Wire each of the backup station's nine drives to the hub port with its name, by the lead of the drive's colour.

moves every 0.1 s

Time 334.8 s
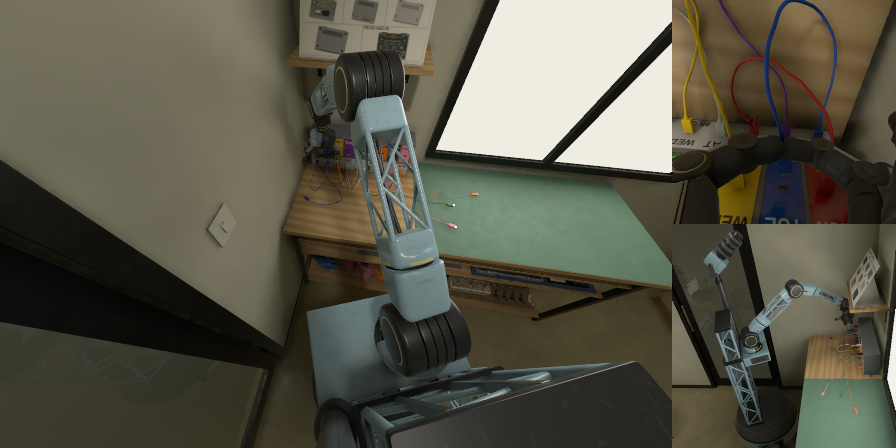C554 R493680482504598517401501514000t500487658i530609668m500508661r470609668e519553374

R502504511
hold
hold
hold
hold
hold
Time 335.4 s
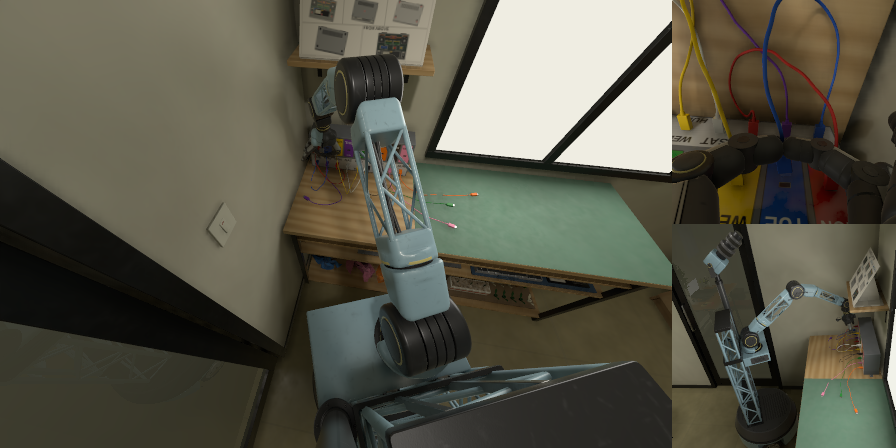C554 R493681484504598518401501514000t500487658i530609668m500508661r470609668e519555376

R501497504500500502500
R502495508500500504500
R503497510
R502502508
R500503506
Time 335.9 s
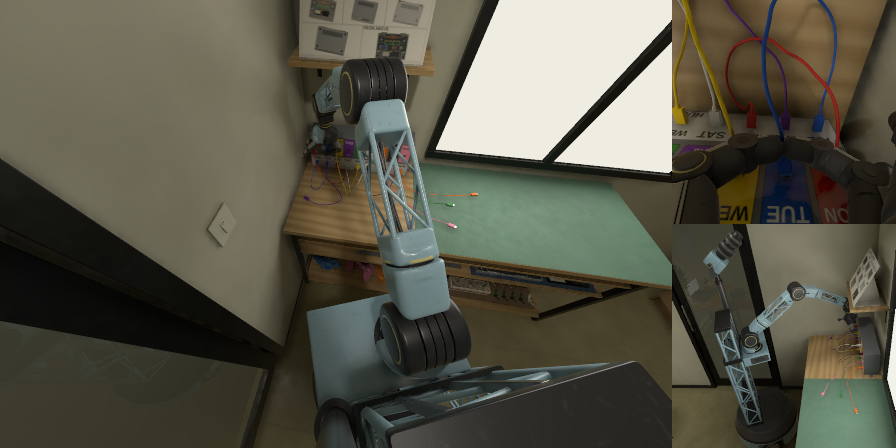C554 R494680488500598518401497514000t500487658i530609668m500508661r470609668e522556378

R501503504
R501501503
R500500503
R500499503
R501499503
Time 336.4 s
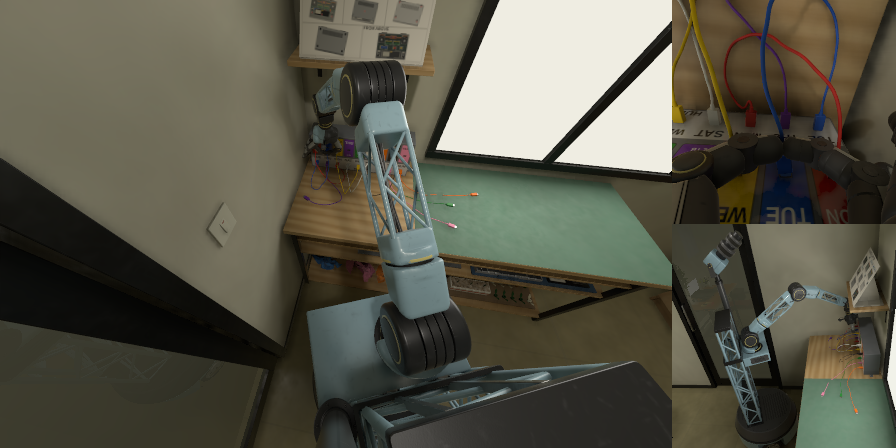C554 R494681489500598518401497515000t500487658i530609668m500508661r470609668e522558379

R499499504
R497499504
R496498504
R497498505
hold
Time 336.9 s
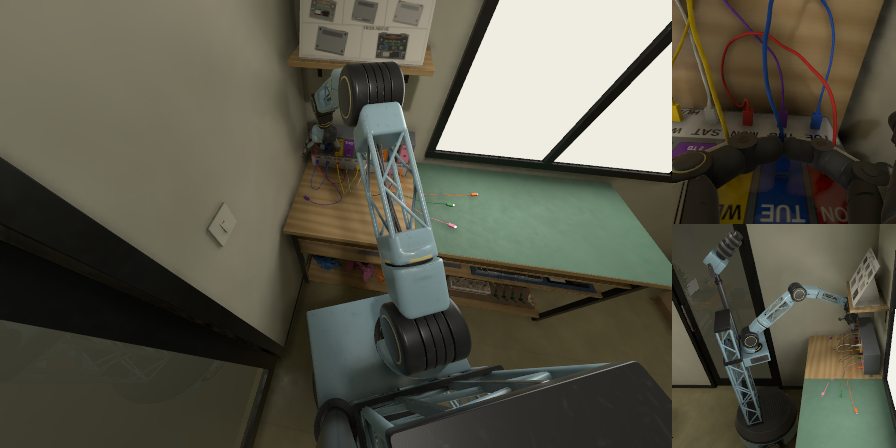C554 R493681490500598518401498515000t500487658i530609668m500508661r470609668e521559379

hold
R500499504
hold
hold
R501499506
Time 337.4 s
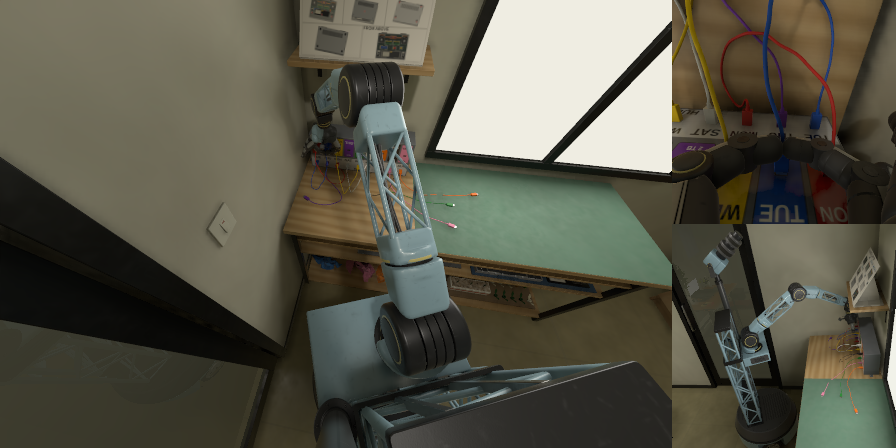C554 R492681490500598518401498515000t500487658i530609668m500508661r470609668e521559379

R501499509
R501499511
R502499511
R502499512
R502501510
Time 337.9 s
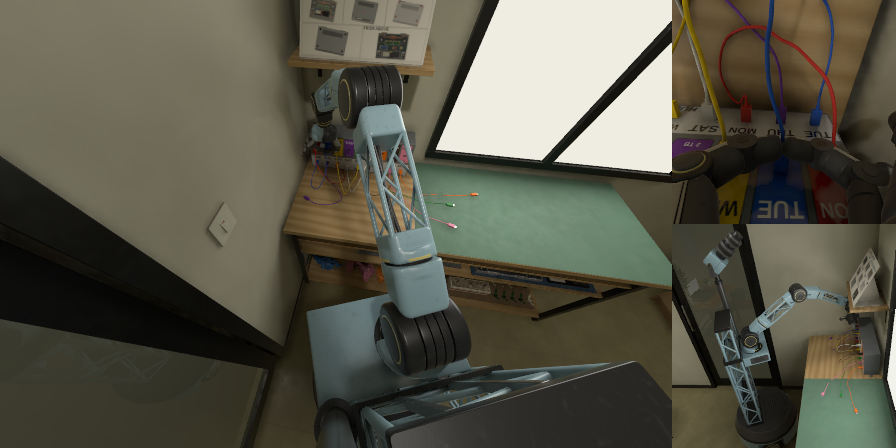C554 R492681492500598517401498515000t500487658i530609668m500508660r470609668e521561381

R502499510
hold
R502499505
R501500500
R501500500
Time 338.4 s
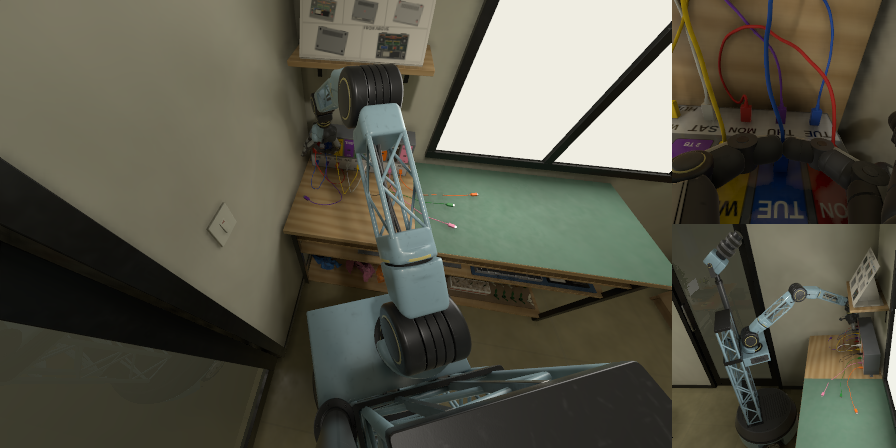C554 R492681491500598518401497515000t500487658i530609668m500508660r470609668e521560380

R501500500
hold
hold
Rt500498500i500515489m500505500r500514489
R501500500t500494500m500510499
Rt500491500m500512499r500512491
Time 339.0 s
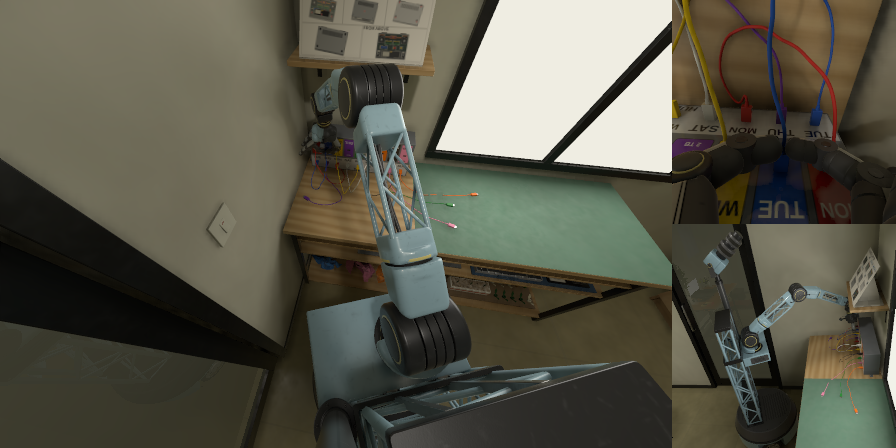C554 R492681491500598518401497515006t500485658i530622659m500514660r470621660e521560380

Rt500491500m500508500r500506495
Rt500497500m500502501
Ri500501499
R500499498
R500491494t500501500m500499500
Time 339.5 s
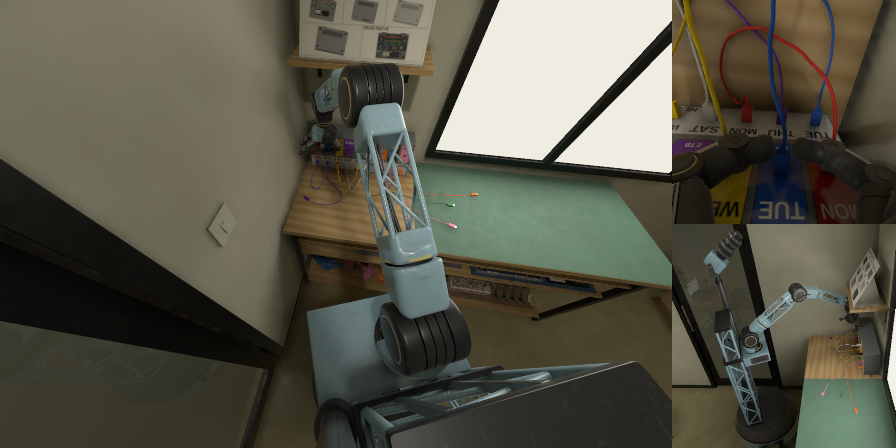C554 R492680491500598518401497515015t500480658i530624657m500518660r470625657e521560379

R501483486
R503477470
R505480453499499500500
R503490444499494500500
R499502444499487500500
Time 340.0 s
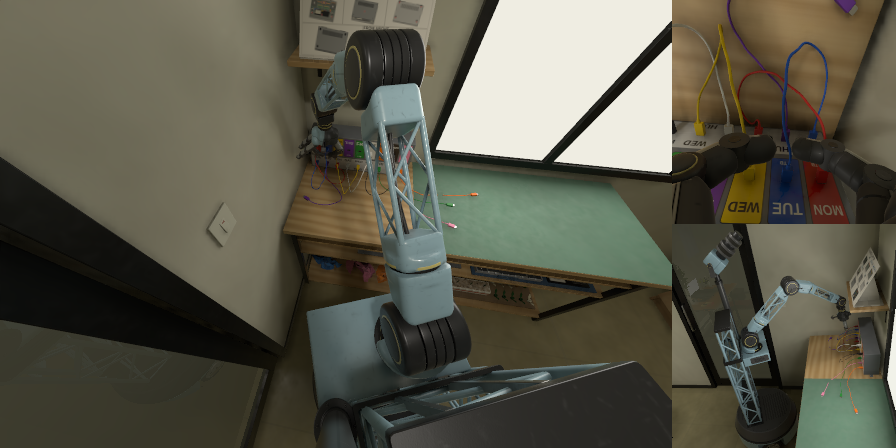C554 R493673471499598518400497509014t500480658i530625657m500518660r470625657e524543368

R492515453498477500500
R486523462498470500500
R483527469498466500500
R482528470498465500500
R482527469498465500500
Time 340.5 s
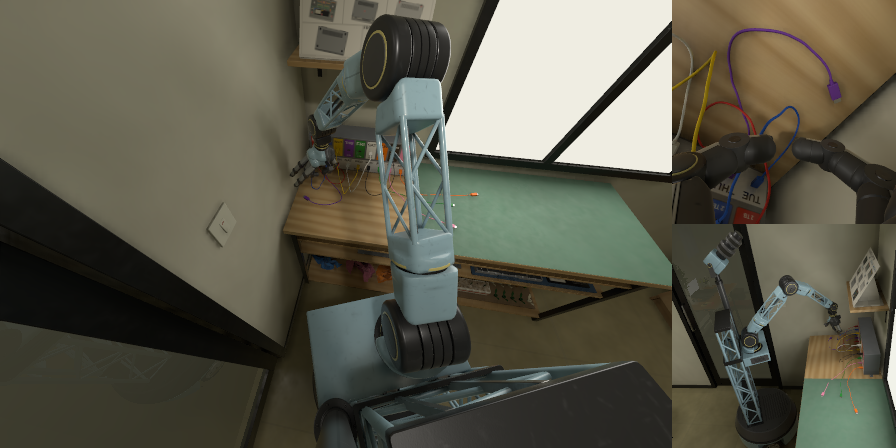C554 R486684452491599513410497456014t500480658i530625657m500518660r470625657e532539366

R482527469498466500500
R482527470498466499500e509511512
R483528471498467499500e506514513
R486532477499473500500
R491537483499482500500
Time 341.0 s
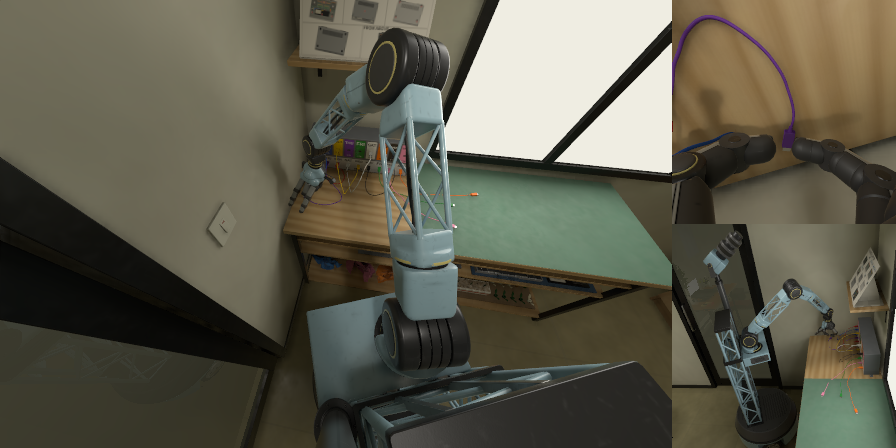C554 R477699438487599504446497416014t500480658i530625657m500518660r470625657e536546372

R495532492499491500500
R498523497
R500511500
hold
hold
hold
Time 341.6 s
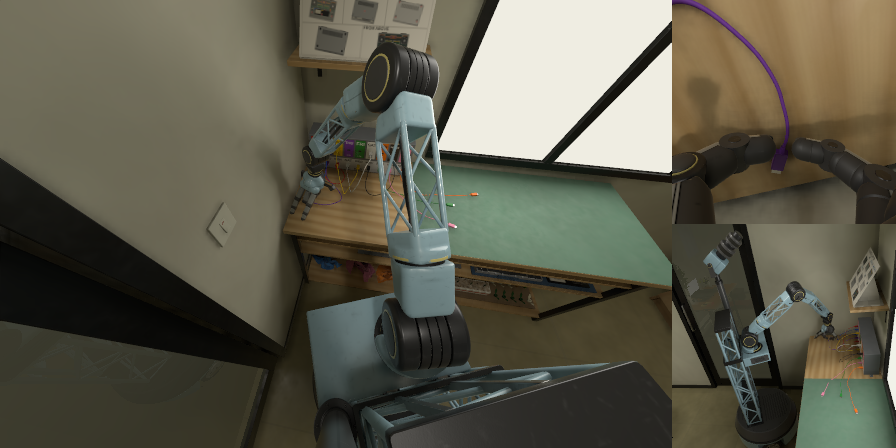C554 R476707437487599503450496413014t500480658i530625657m500518660r470625657e535552377

R500501500
R498502500501501500500
R497503500501502500500
R496503500500503500500
R497504501500503500500
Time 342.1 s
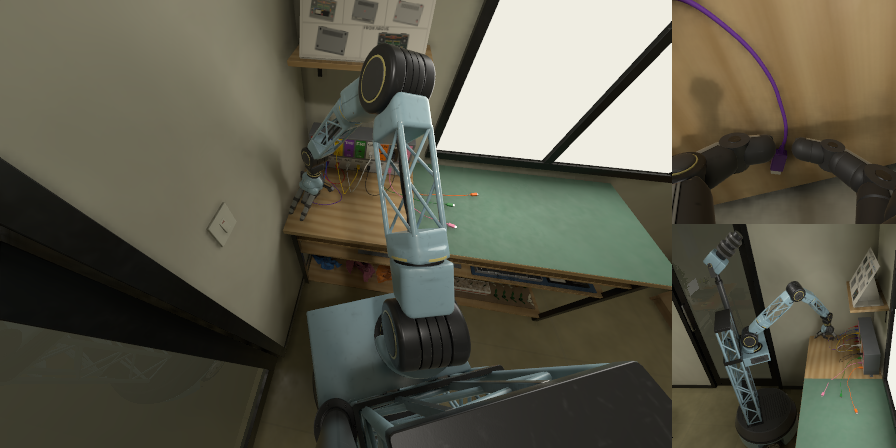C554 R475709437487599504448496415014t500480658i530625657m500518660r470625657e533552377

R497504501500503500500
R496504500501503500500
R496503500501503500500
R497503500
R498503501500501500500
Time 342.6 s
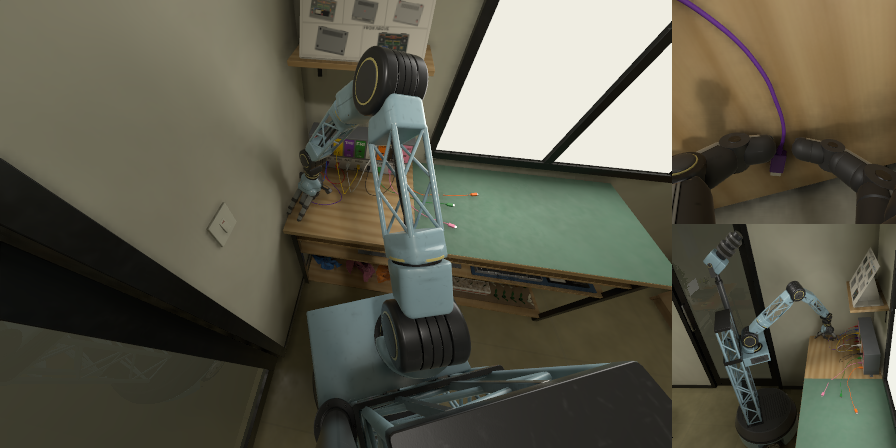C554 R474711437487599505444497417014t500480658i530625657m500518660r470625657e530553377

R498503501
R498502501
R498502501
R498502502
R497502501
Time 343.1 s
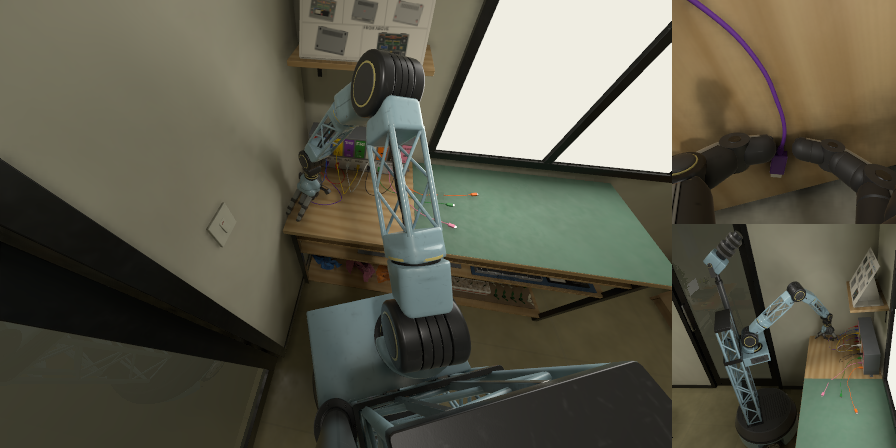C554 R472712438487599505444497417014t500480658i530625657m500518660r470625657e529555378

R497502501
R498503501
R500500500
Rt500500501
hold
hold
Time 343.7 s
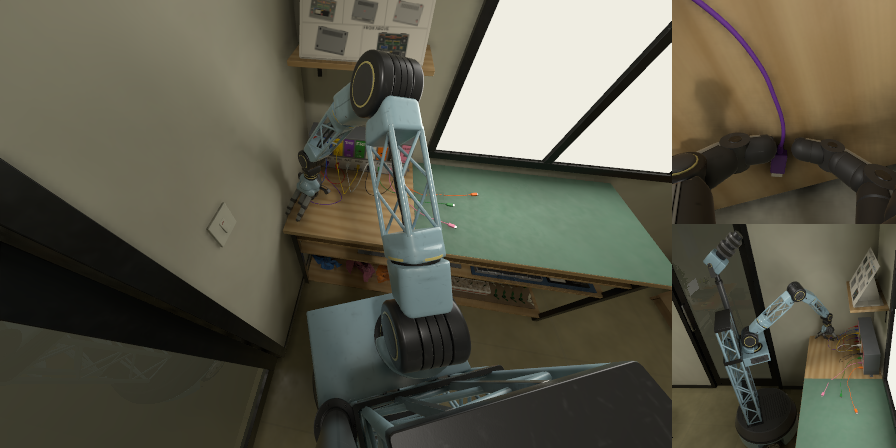C554 R472712438487599505444497417014t500481658i530625657m500517660r470625657e529555378

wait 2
Rt500501501m500498500
R501501500t500504500m500495500
Rt500505500m500495500
Rm500495500
Rt500503500m500495500
Rt500503500m500495500
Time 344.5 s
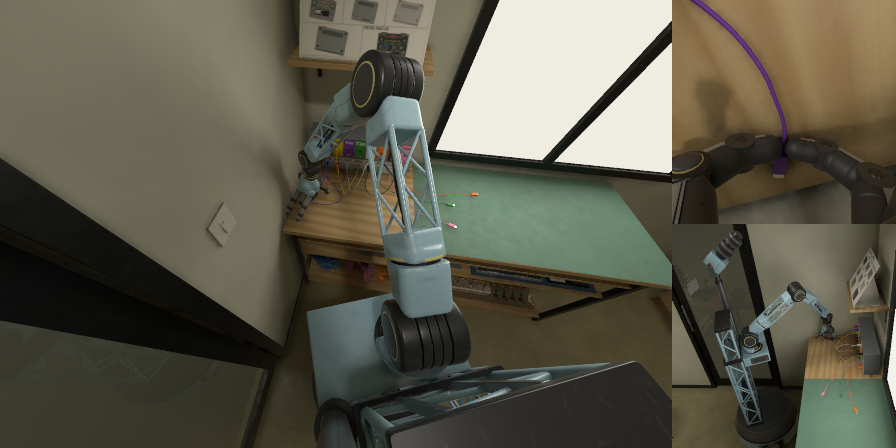C554 R472712438487599505444497417002t500486657i530625657m500511660r470625657e529555378

Rt500503500m500495500
Rt500504500m500495500
Rt500498500m500495500
Rt500502499i500499501m500494497r500499501
R500502500t500503498i500497503r500497503
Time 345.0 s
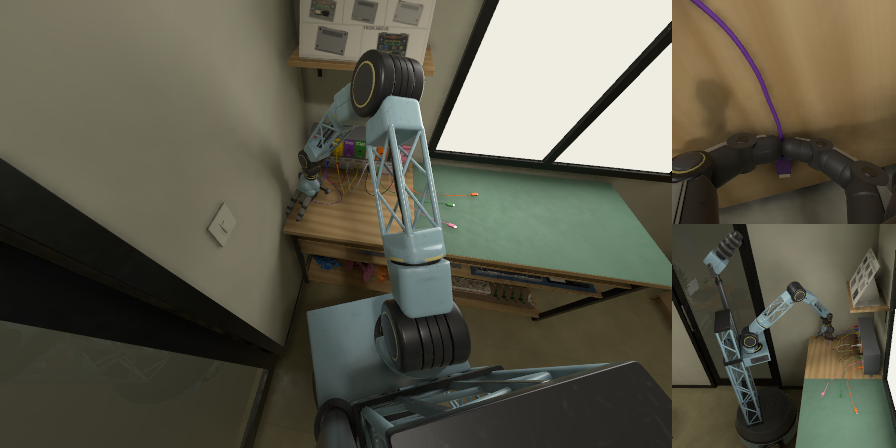C554 R472712438487599505444497417000t500486658i530625657m500507661r470625657e529555378

Ri500495504r500496504
R500501500r500495504
R500499500r500496503
R500496500i500497502r500497502
R500490500
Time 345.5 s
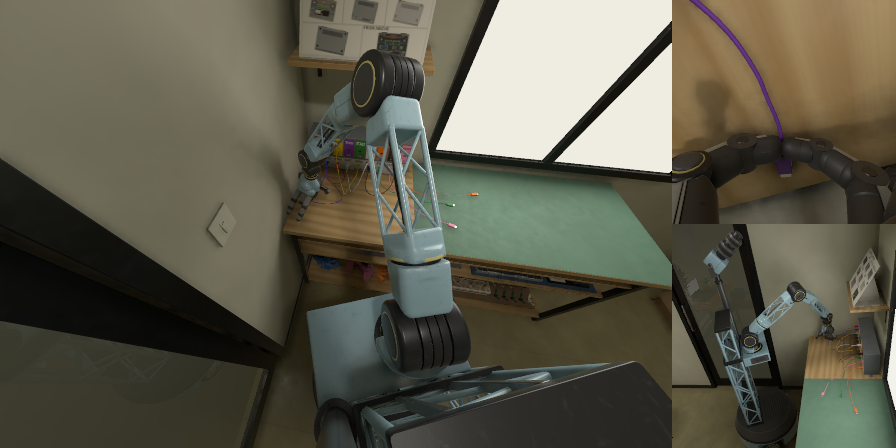C554 R472712438487599505444497417000t500487658i530620661m500507660r470618662e529554378

R500484500i500498502r500499501
R500481500t500504498i500497503m500494496r500497502
R500482500i500496503m500495497r500496503
R500488500t500503499
Rr500499501
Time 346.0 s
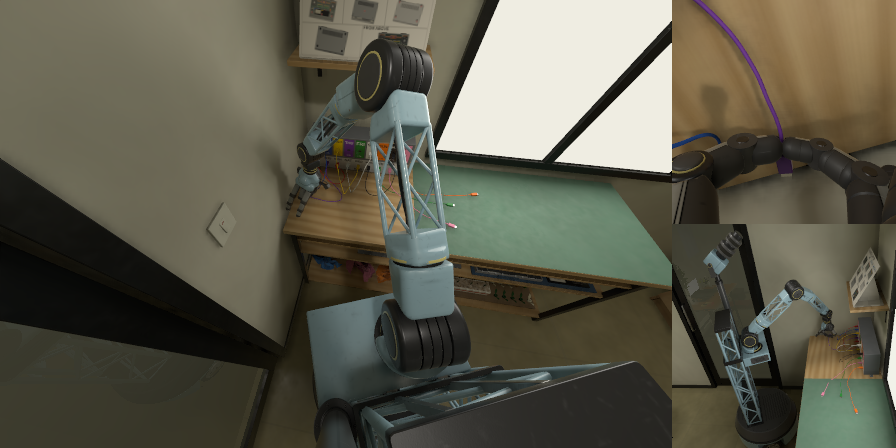C554 R472704438487599505444497417000t500487658i530615665m500507660r470615665e531550375

hold
hold
Ri500506496r500506495
Ri500512490r500511491
hold
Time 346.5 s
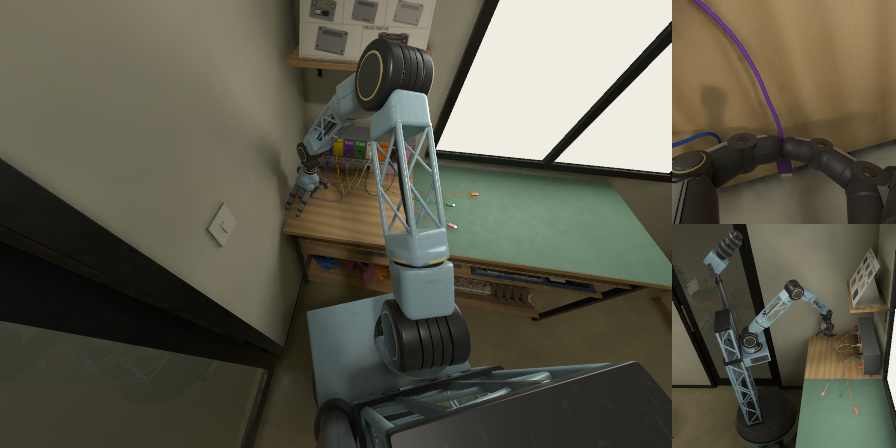C554 R472704438487599505444497417000t500487658i530620661m500508661r470620661e531550374

hold
hold
hold
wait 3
R503488498
R507474496500501500500
